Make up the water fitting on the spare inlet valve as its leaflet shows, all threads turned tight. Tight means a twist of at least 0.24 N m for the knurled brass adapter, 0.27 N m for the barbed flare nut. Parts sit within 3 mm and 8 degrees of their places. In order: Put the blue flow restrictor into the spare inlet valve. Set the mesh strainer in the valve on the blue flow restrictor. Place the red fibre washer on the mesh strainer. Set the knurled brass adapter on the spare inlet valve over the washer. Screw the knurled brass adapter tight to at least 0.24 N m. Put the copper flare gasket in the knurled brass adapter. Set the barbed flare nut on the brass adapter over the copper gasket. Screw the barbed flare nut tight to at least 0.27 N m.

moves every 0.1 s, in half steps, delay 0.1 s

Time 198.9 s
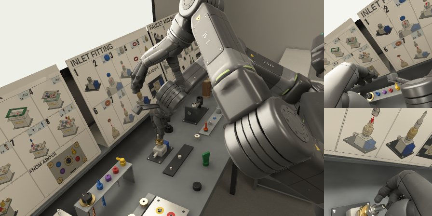C532 R489638435500600500465500594013t511529624i521568625m506545572r491540565l479540558e554578466 L496574398500600500597500477096t515512623i521394624m504394625r487393622l472396602e537562324

Rt493508500i507493500
Rt502511499i499490498
Rt510514498i494487496
Rt511514497i493487495
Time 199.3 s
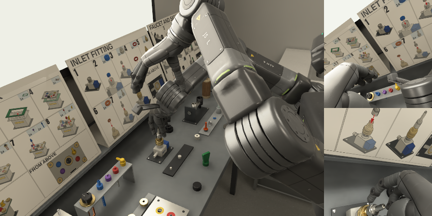C532 R489638435500600500465500594000t503539624i528558624m506545572r491540565l479540558e554578466 L496574398500600500597500477096t515512623i521394624m504394625r487393622l472396602e537562324

Rt512508499i495492497
Rt512507498
Rt512508498i495492497
Rt512510496
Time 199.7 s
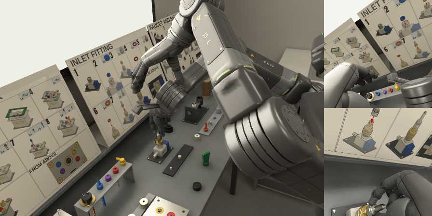C532 R490637435500600500465500594000t506538624i526558624m506545572r491540565l479540558e554578466 L496574398500600500597500477096t515512623i521394624m504394625r487393622l472396602e537562324

Rt513511496i495491496
Rt512513495i495490495
hold
Rt510515494i497488495
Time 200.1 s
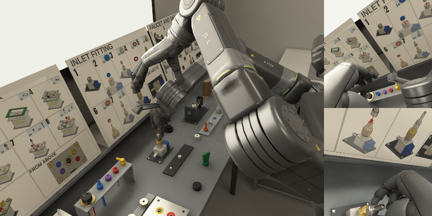C532 R490637435500600500465500594003t512535624i519561624m506545572r491540565l479540558e554578466 L496574398500600500597500477096t515512623i521394624m504394625r487393622l472396602e537562324

Ri499488496
Rt503497500i498505501
Rt501495500i499507501
Rt499495500i500507500
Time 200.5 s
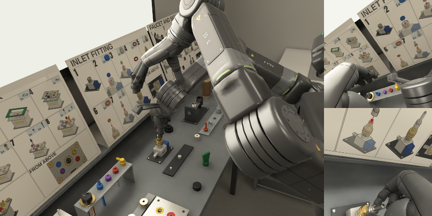C532 R490637435500600500465500594007t517532624i515564624m506545572r491540565l479540558e554578466 L496574398500600500597500477096t515512623i521394624m504394625r487393622l472396602e537562324

Rt494497500i505503500
Rt488502500i511499500
Rt485506500i513494500
Rt490508500i510493500
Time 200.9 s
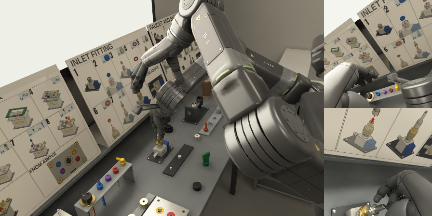C532 R489638435500600500465500594011t507530624i524567625m506545572r491540565l479540558e554578466 L496574398500600500597500477096t515512623i521394624m504394625r487393622l472396602e537562324

Rt499509499i502491499
Rt508512498i496488497
Rt512514497i493486495
Rt512508499i495491497
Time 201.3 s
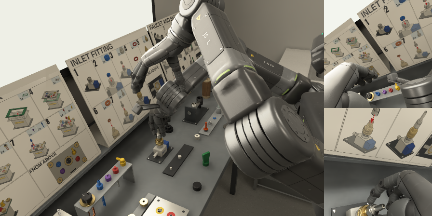C532 R490638435500600500465500594000t504540624i528557623m506545572r491540565l479540558e554578466 L496574398500600500597500477096t515512623i521394624m504394625r487393622l472396602e537562324

hold
Ri496492497
Rt511508498
hold
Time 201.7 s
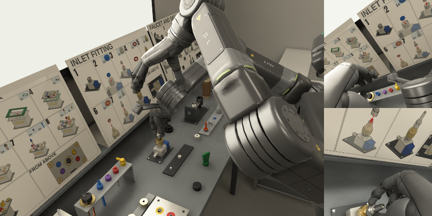C532 R490637435500600500465500594000t506539624i526558624m506545572r491540565l479540558e554578466 L496574398500600500597500477096t515512623i521394624m504394625r487393622l472396602e537562324

Ri496492496
hold
Rt511510497i496492496
hold
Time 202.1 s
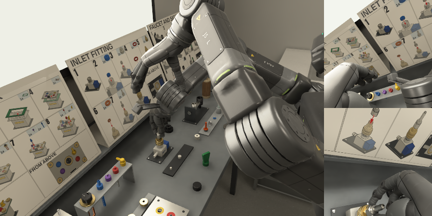C532 R490637435500600500465500594000t507537624i524559624m506545572r491540565l479540558e554578466 L496574398500600500597500477096t515512623i521394624m504394625r487393622l472396602e537562324

Rt499498500i500503501
Rt497496500i503505501
Rt497496500i504505500
Rt497498500
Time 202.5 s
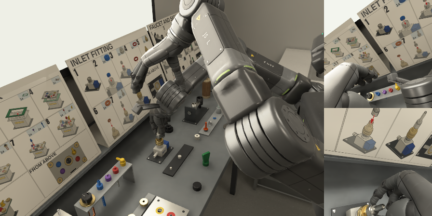C532 R489638435500600500465500594004t505534624i525563625m506545572r491540565l479540558e554578466 L495574398500600500597500477096t515512623i521394624m504394625r487393622l472396602e537562324

R503498500t496500500i503500500
Rt496502500i503498500
Rt496503500i503497500
Rt501505500i500495500
